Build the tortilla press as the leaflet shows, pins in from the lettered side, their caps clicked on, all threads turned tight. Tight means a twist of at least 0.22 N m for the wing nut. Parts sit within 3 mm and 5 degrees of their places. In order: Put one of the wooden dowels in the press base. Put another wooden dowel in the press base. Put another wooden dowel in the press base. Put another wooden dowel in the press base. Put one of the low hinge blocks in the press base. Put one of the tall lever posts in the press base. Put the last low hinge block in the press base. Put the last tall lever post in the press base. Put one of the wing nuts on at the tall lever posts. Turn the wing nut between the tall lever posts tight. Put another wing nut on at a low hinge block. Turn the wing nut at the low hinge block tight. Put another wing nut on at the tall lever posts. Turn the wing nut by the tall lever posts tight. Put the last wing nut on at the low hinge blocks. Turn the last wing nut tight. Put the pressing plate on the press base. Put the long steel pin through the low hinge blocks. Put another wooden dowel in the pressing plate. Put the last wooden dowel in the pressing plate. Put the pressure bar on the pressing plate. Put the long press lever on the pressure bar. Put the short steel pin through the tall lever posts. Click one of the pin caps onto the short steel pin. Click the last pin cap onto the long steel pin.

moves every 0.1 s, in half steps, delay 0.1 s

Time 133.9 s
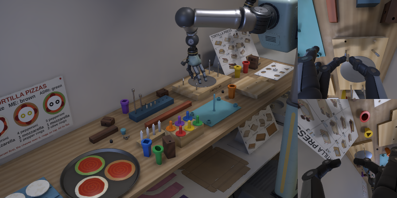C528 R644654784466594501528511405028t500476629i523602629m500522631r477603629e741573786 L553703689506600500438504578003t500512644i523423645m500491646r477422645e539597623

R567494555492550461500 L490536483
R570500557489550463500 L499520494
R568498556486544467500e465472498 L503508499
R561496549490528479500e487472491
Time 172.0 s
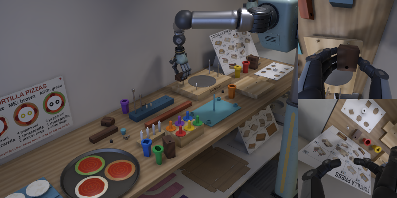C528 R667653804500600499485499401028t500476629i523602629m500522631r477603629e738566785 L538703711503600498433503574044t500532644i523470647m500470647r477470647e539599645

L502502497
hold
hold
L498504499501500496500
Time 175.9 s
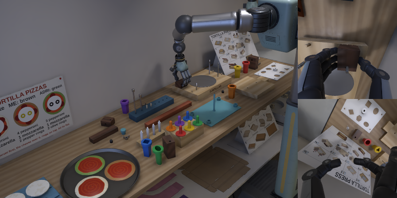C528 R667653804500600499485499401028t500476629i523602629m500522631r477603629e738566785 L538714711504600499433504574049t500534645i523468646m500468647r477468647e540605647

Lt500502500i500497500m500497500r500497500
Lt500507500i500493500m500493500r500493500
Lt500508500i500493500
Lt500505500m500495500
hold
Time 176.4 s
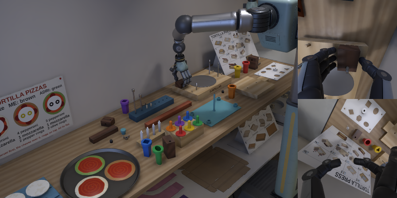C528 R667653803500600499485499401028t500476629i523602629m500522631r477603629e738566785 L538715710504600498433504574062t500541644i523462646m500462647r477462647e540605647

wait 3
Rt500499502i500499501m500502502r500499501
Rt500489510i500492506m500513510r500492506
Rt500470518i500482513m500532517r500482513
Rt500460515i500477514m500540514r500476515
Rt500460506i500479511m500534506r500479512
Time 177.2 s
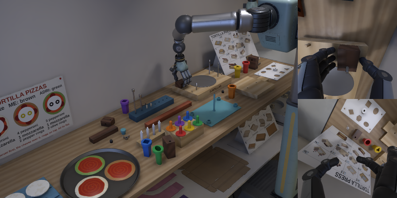C528 R667653804500600499485499401067t500459643i523591638m500544646r477591637e738566785 L538715710504600498433504574062t500541644i523461646m500461647r477461647e540605647

Rt500475499
Rt500486497m500511498
hold
hold
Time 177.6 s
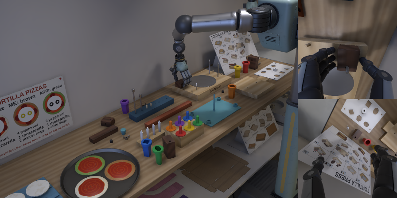C528 R667653804500600499485499401126t500427645i523574646m500571647r477575646e738566785 L538715710504600498433504574062t500541644i523461646m500461647r477461647e540605647

R505508489500506500500t500506500i500495501m500497500r500496500 L501476496499496502500
R506524480500514500500t500511500i500492501m500493500r500492500 L501452488499488502500
R510554471500526500500t500512500i500490500m500490500r500490500 L500430478502476501500e494462467
R511582466500534500500t500509499i500489499m500490499r500490499 L501418467502464501500
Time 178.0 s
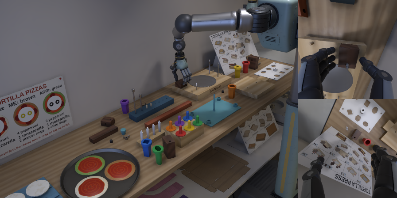C528 R668659800500600499475499403113t500435645i523566647m500566647r477567647e739569786 L538706708503600499426503568062t500541644i523461646m500461647r477461647e539600643

R511598462500540500500t500507499i500490499m500490499r500490499 L500410461500458500500
R510602463499542502500t500505500i500490500m500490500r500490500 L500412461500458500500e501452452
R511598466501542503500t500505500i500490500m500489500r500490500 L500412461500458500500e506436458
R512598467502540501500t500506500i500489500m500489500r500489500e496562517 L501410460499456502500e509438458
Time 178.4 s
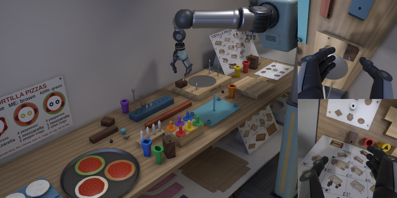C528 R670679793500600499450499414096t500441645i523555646m500555647r477556646e739580789 L537689701502600500411502545062t500541644i523461646m500461647r477461647e539589631

R511596469499538502500t500507500i500488500m500488500r500488500e496574517 L501408460497456501500e511442462
R510592471499536502500t500508500i500488500m500489500r500488500e498578513 L499410458498456499500e514450458
R505566482502522501500t500508500i500490500m500495500r500489500e497552508 L500412461500458500500e517450461
R504540491502508501500t500509500i500495500m500495500r500495500 L500416461499462502500e519450465
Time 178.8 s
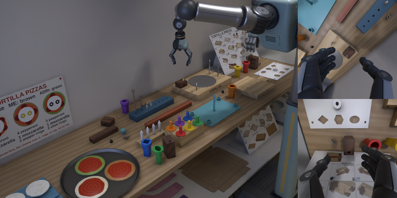C528 R672699787499600499428499431075t500448645i523541646m500541647r477542646e738594792 L537669693501600500401501513062t500541644i523461646m500461647r477461647e542578620

R501518496t500510500i500496500m500495500r500496500 L500428468499476502500e518452476
R501508496t500510500i500498500 L502446479498490499500e516460491
R501504498t500499500m500499500 L501470491e509476501
Rt500503500i500496500m500496500r500496500
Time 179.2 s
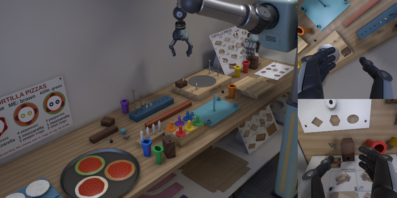C528 R672703786499600499427499432061t500458645i523537646m500537647r477537646e738595792 L537655687501600500400501497062t500541644i523461646m500461647r477461647e545570615

Ri500499500m500499500r500499500
Rt500505499
Rt500501499
Rt500504499i500498500m500498500r500498500
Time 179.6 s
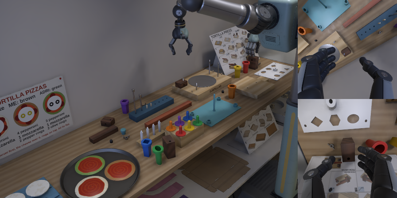C528 R672703787499600499427499432057t500460645i523535646m500535647r477535647e738596792 L537655687501600500400501498062t500541644i523461646m500461647r477461647e545570615

R501500498t500502500i500501500m500501500r500501500 L502498497
R501512496497502501500m500501500r500501500e499516502
R501526491e501526503
R502528494500502500500e498522503
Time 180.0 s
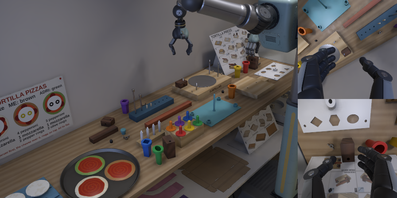C528 R672705786499600498427498432055t500462645i523535646m500536647r477536647e738599792 L537655687501600500400501498062t500541644i523461646m500461647r477461647e545570615

R501524498
R501520498
R501514498
hold
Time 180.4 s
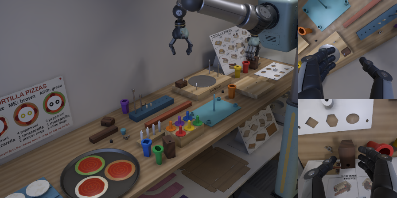C528 R672711786499600498426498433055t500462645i523536646m500536647r477536646e737601793 L537655687501600500400501498062t500541644i523461646m500461647r477461647e545570615

R501502498
hold
hold
hold
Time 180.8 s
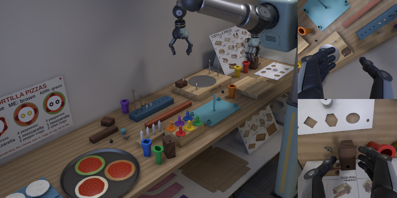C528 R672711786499600498426498433055t500463645i523535646m500535647r477535647e736601793 L537655687501600500400501498062t500541644i523461646m500461647r477461647e545570615

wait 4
Rt500503500i500497500m500496500r500497500
Rt500505500i500495500m500495500r500495500
Rm500495500
Rt500505500i500495500m500495500r500495500
Rt500505500i500495500m500495500r500495500
Rt500505500i500495500m500495500r500495500
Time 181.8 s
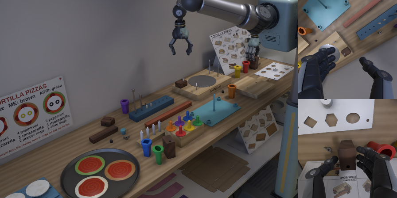C528 R672711786499600498426498433045t500467645i523530647m500530647r477530647e736601793 L537655687501600500400501498062t500541644i523461646m500461647r477461647e545570615

Rt500505500i500495500m500495500r500495500
Rt500505500i500495500m500495500r500495500
Rt500501500i500495500m500499500r500495500
Rt500506498i500498499m500497499r500498499
Rt500516495i500494498m500492498r500493498
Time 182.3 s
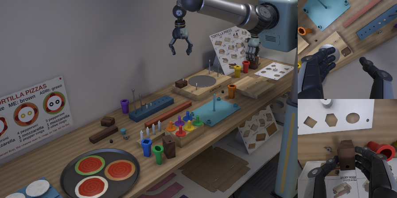C528 R672711786499600498426498433037t500471645i523525647m500526647r477525647e736601793 L537655687501600500400501498062t500541644i523461646m500461647r477461647e545570615

Rt500526490i500489496m500487496r500489496
R500494500t500527490i500487496m500486496r500487496
R501484498i500486496m500485496r500486496
R501482498
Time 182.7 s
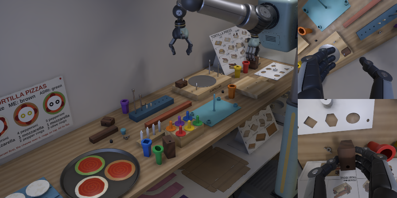C528 R672711786499600498426498433034t500473644i523525646m500525647r477525646e737601793 L537655687501600500400501498062t500541644i523461646m500461647r477461647e545570615

R501486498
R501490498
hold
R501496498
